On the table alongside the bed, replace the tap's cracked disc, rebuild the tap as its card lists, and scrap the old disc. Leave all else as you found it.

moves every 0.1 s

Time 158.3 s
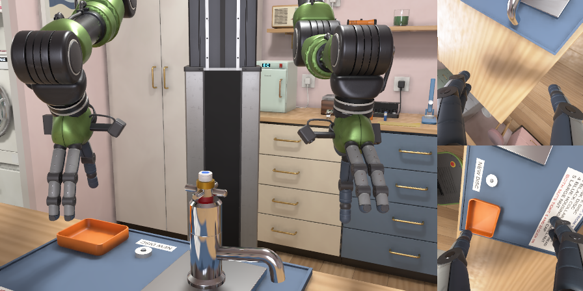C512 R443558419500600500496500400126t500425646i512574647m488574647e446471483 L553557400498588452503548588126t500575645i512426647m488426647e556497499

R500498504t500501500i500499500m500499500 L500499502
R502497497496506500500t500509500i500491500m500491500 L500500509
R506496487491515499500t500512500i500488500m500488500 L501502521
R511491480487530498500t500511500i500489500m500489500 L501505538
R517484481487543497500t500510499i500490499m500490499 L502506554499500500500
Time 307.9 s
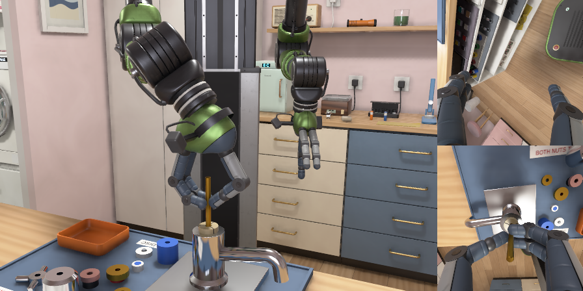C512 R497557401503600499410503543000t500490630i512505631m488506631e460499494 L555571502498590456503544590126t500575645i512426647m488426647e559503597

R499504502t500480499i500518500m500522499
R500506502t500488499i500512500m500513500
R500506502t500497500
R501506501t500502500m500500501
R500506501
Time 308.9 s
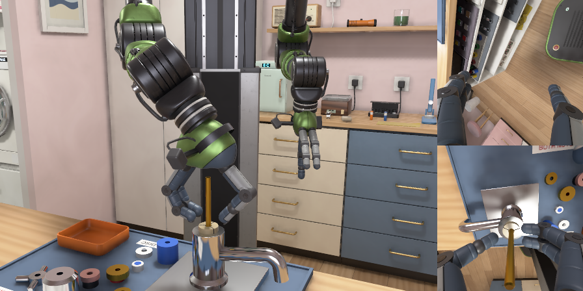C512 R497563402503600499410503543034t500474629i512525631m488525631e460498494 L555571502498590456503544590126t500575645i512426647m488426647e559503597

R499513501
R499509501
hold
hold
hold
Rt500504500i500495500m500495500
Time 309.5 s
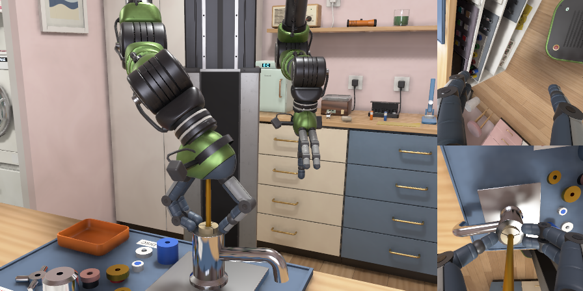C512 R497566402503600499410503543034t500474629i512524630m488525630e460498493 L555571502498590456503544590126t500575645i512426647m488426647e559503597

hold
Rt500504500
Rt500499500i500496500m500496500
Rt500499500i500496500m500496500
Ri500495500m500501500
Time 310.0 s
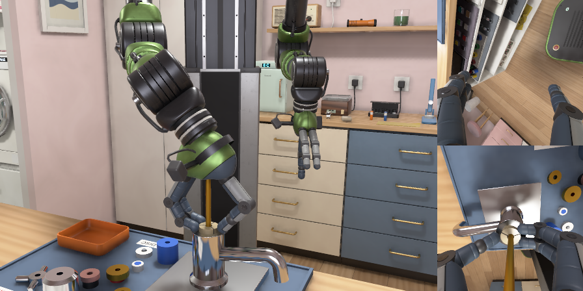C512 R497566402503600499410503543026t500476629i512519630m488520630e460498493 L555571502498590456503544590126t500575645i512426647m488426647e559503597

Ri500501500m500501500
Rt500503499i500500499m500499500
Rt500505498i500499499m500497499
hold
Rt500503499
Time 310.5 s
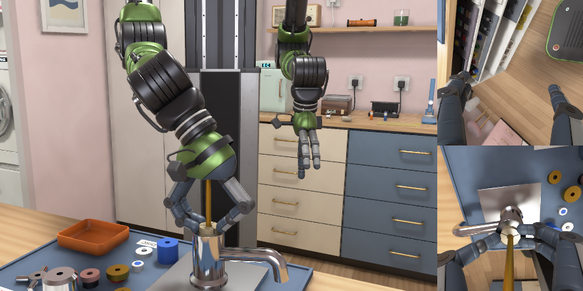C512 R497567402503600499410503543023t500478628i512518630m488519630e460498493 L555571502498590456503544590126t500575645i512426647m488426647e559503597

Rt500502499i500497499m500497499
Rt500503499
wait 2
R500499501
R500498501
R500496501
R500494501
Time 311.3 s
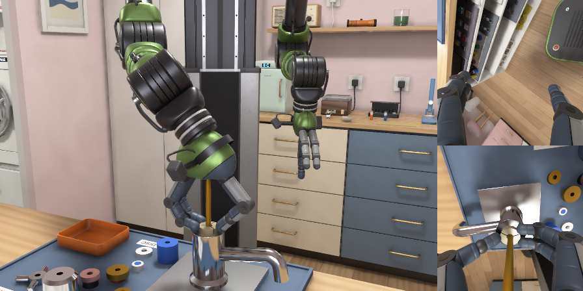C512 R497566402503600499410503543023t500478628i512518630m488519630e460498493 L555571502498590456503544590126t500575645i512426647m488426647e559503597

R500492501
R499489501
R499486501
R499483501
R500474501
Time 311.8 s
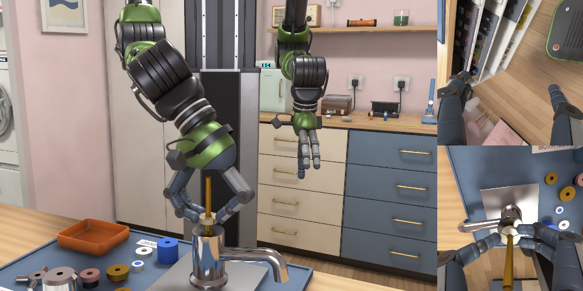C512 R497562402503600499410503543023t500478628i512518630m488519630e460499494 L555571502498590456503544590126t500575645i512426647m488426647e559503597

R500465501
R500457500
R500455501
R500454501
R498455501
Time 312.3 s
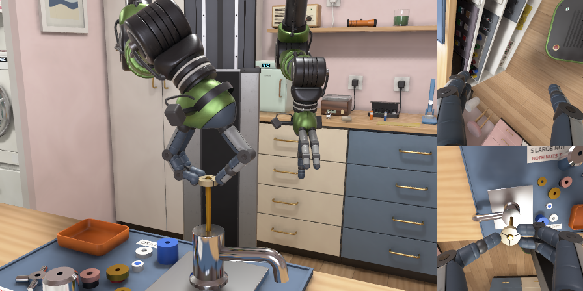C512 R497546402503600498410503543023t500478628i512518630m488519630e460499494 L555571502498590456503544590126t500575645i512426647m488426647e559503597

R489462504
R476474509
R458496515
R444517519
R437536521
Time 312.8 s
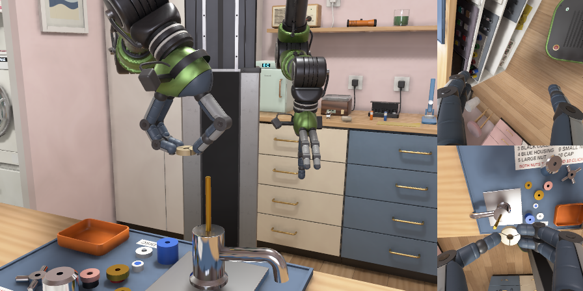C512 R486538405503600499410503543023t500478628i512518630m488519630e455502497 L555571502498590456503544590126t500575645i512426647m488426647e559503597

R437547521
R439554520
R441556519
R442557519
R443557520
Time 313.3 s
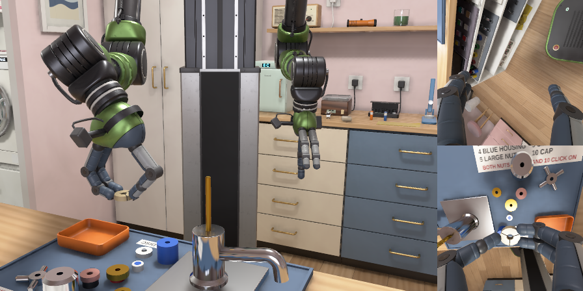C512 R461560413503600499410504543023t500478628i512518630m488519630e445508508 L555571502498590456503544590126t500575645i512426647m488426647e559503597

R443557520
R445555519
R455553516
R469548511
R484538506
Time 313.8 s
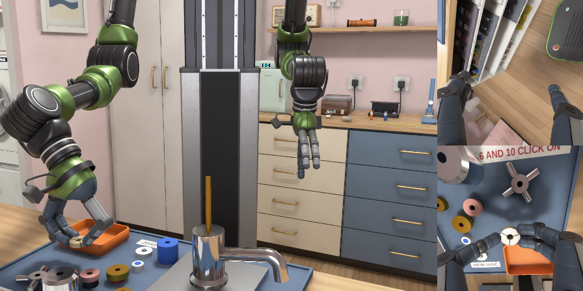C512 R440583420504600499410504543023t500478628i512518630m488519630e439510511 L555571502498590456503544590126t500575645i512426647m488426647e559503597

R493526503
R498514502
hold
hold
hold
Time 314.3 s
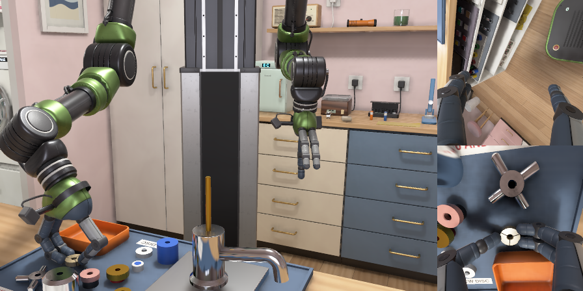C512 R438590421503600499410503543023t500478628i512518630m488519630e438509510 L555571502498590456503544590126t500575645i512426647m488426647e559503597

hold
hold
R501499500
hold
R501499500
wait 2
R501499501500501500500t500501500i500498500m500498500
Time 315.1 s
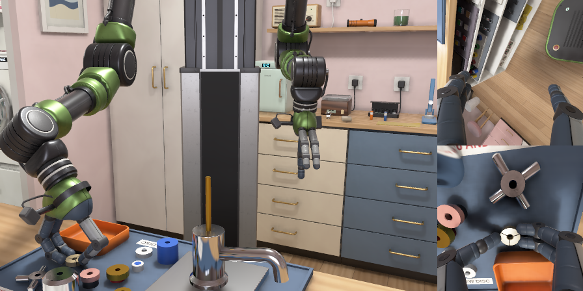C512 R439590420503600499410503543023t500478628i512518630m488519630e438509509 L555571502498590456503544590126t500575645i512426647m488426647e559503597

R501499501500502500500t500501500i500499500m500499500
R501499501500503500500t500498500i500502500m500502500
R500499501500504500500t500497500i500503500m500503500
R500498501499504500500t500496500i500504500m500504500
R500495501499503500500t500498500i500505500m500504500
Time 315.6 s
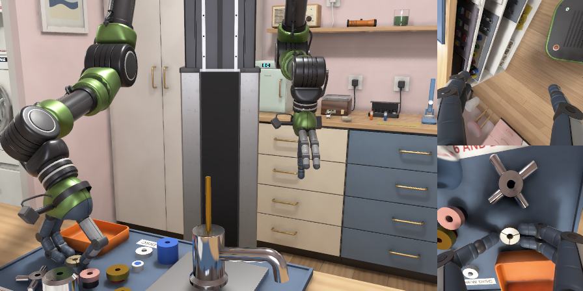C512 R439590420503600498412503547030t500475629i512521630m488522630e438509510 L555571502498590456503544590126t500575645i512426647m488426647e559503597

R501485501500502500500i500505500m500504500
R503475502500499500500
R511473504500489500500t500500501
R521478507500477500500
R531487510500465500500
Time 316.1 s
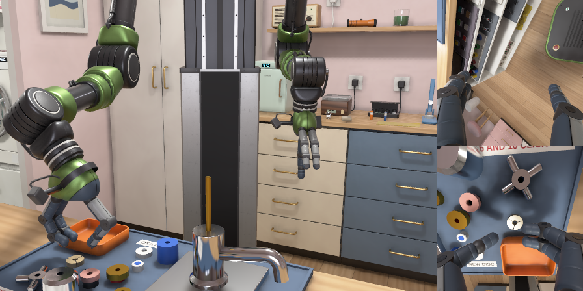C512 R443581422503600499406503534034t500474629i512525630m488525630e439510512 L555571502498590456503544590126t500575645i512426647m488426647e559503597

R538494511500457499500
R542498512500453499500
R543499512501452499500
R541499513501454499500
R538499512501458499500
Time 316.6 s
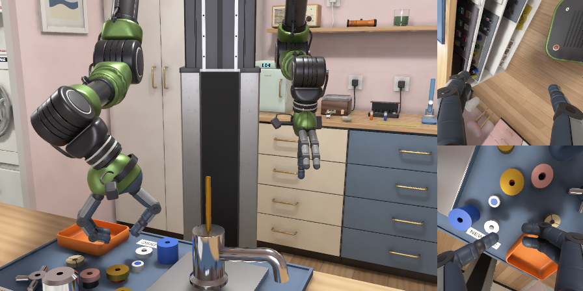C512 R460581426504600501405504469034t500474630i512525630m488525630e444507505 L555571502498590456503544590126t500575645i512426647m488426647e559503597

R531499510500466499500
R523499508500474500500
R514499505500485500500
hold
hold
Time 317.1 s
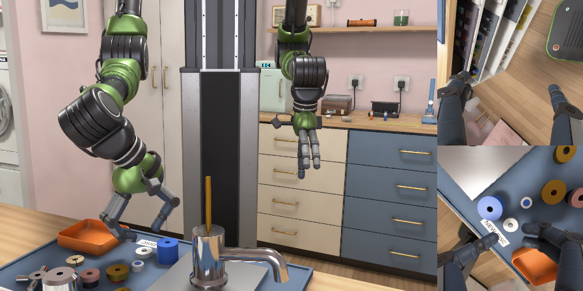C512 R468581429503600502418504443034t500474630i512525630m488525630e448505501 L555571502498590456503544590126t500575645i512426647m488426647e559503597

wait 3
R499499501
hold
hold
R500511502
R501522501500499500500
R501528501
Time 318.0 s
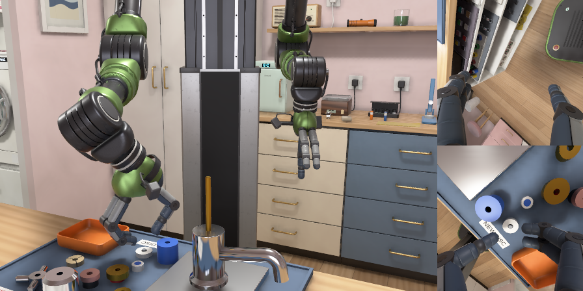C512 R467584429504600503418504443034t500474630i512525630m488525630e448504500 L555571502498590456503544590126t500575645i512426647m488426647e559503597

R501525500
R500516501
hold
hold
hold
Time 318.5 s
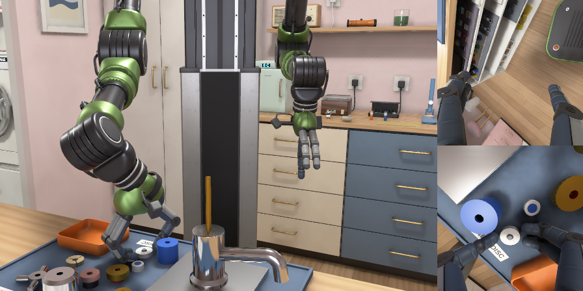C512 R468590428503600502418504443033t500474630i512525630m488525630e448502497 L555571502498590456503544590126t500575645i512426647m488426647e559503597

hold
Rt500499500m500500501
Rt500505500i500496501m500495501
hold
Rt500505500i500495500m500495500
R500501502t500500499i500495500m500495500
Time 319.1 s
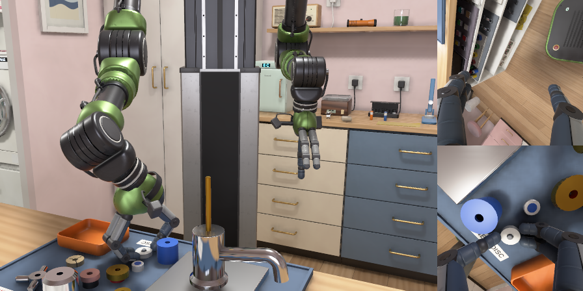C512 R468590429503600502418504443025t500478630i512521631m488521631e448502497 L555571502498590456503544590126t500575645i512426647m488426647e559503597

Rt500499500i500495500m500495500
Ri500495500m500499500
Ri500495500
Ri500499500
Rt500503499i500499499m500498499
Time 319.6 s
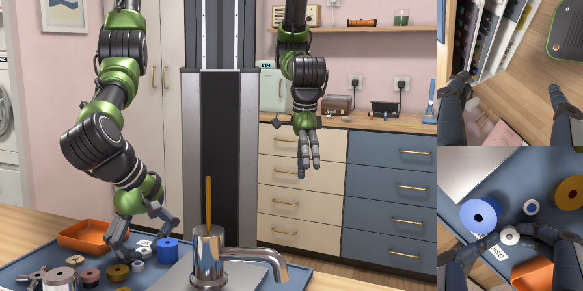C512 R467590428503600502418504443024t500477630i512517631m488519631e448502497 L555571502498590456503544590126t500575645i512426647m488426647e559503597

Rt500505498i500498499m500496499
hold
Ri500497499
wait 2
R500499501
R500498501
R499497501
R499495500t500503499m500497499
R499492500t500502499i500498499m500498499
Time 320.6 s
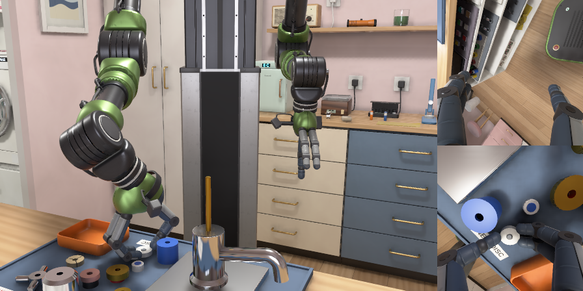C512 R467589428503600503418504443023t500478629i512517631m488518631e448502497 L555571502498590456503544590126t500575645i512426647m488426647e559503597

R500490501
R500487501
R501484500500501500500
R505476497500502500500
R510466494500504500500
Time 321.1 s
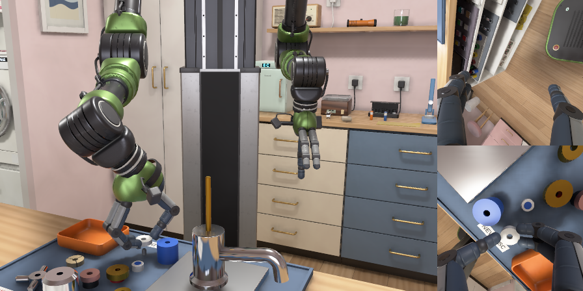C512 R468584428503600502418504444023t500478629i512517631m488518631e448504499 L555571502498590456503544590126t500575645i512426647m488426647e559503597

R518453487500508500500
R525444480500511500500
R530438474500514500500
R532436472500515500500
R534436471500516499500
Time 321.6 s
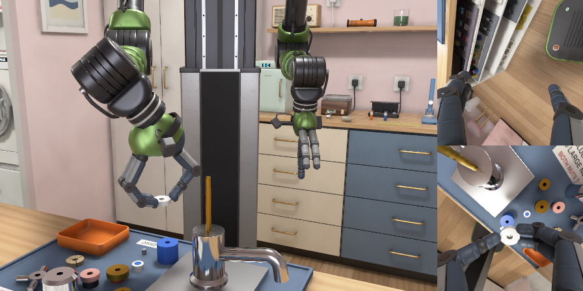C512 R479559418503600502409504459023t500478629i512517631m488518631e451502497 L555571502498590456503544590126t500575645i512426647m488426647e559503597

R536439469500516499500
R539449466500515499500
R540462465500514500500
R536477469500511500500
R529488476500509500500
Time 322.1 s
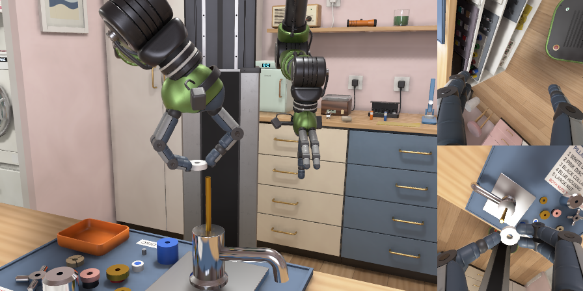C512 R494542404504600502403504478023t500478629i512517631m488518631e458492486 L555571502498590456503544590126t500575645i512426647m488426647e559503597

R517495486m500497499
Rm500498499
R501499499
hold
hold
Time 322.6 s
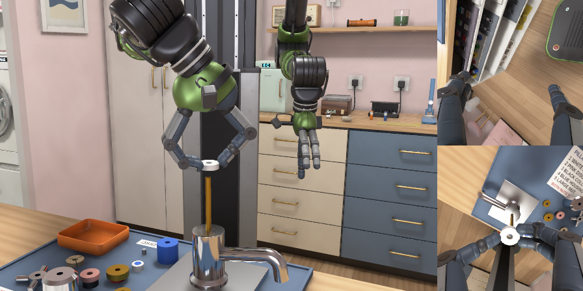C512 R497542402504600501402504481023t500478629i512517631m488518631e460488482 L555571502498590456503544590126t500575645i512426647m488426647e559503597

hold
R499505501
R499510501
R498515501
R499517501
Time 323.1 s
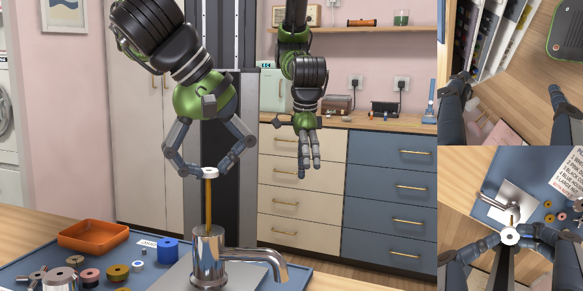C512 R497545402504600501402504481023t500478629i512517631m488518631e460488482 L555571502498590456503544590126t500575645i512426647m488426647e559503597

R499525501
R499533501
R499541502
R499543501
R500537501m500497499
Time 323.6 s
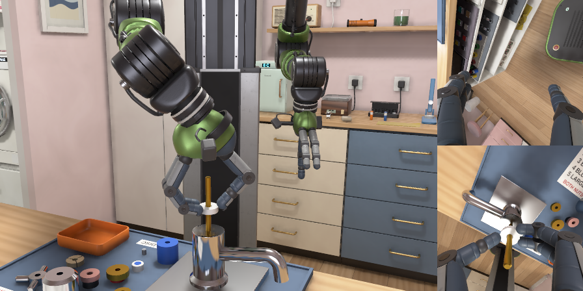C512 R497560401504600502402504481023t500478629i512517631m488518631e461486480 L555571502498590456503544590126t500575645i512426647m488426647e559503597

R500528501t500503499i500497499
R500516502
hold
Rt500502499i500498499
hold
hold
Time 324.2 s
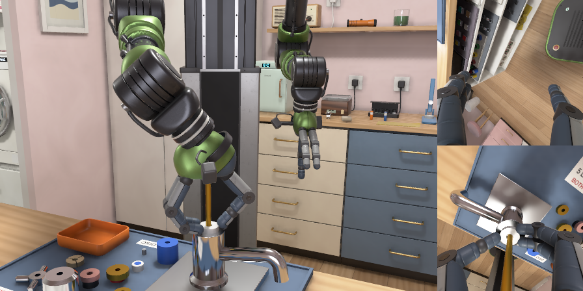C512 R497566402504600501402504481023t500478629i512517631m488518631e461483478 L555571502498590456503544590126t500575645i512426647m488426647e559503597

R499499501500501500500t500501500i500499500m500499500
R500499501500503500500t500501500i500500501m500500501
Rt500499500i500502500m500502500
R500499501499504500500t500497500i500503500m500503500
R499497501499504500500t500496499i500504499m500504499
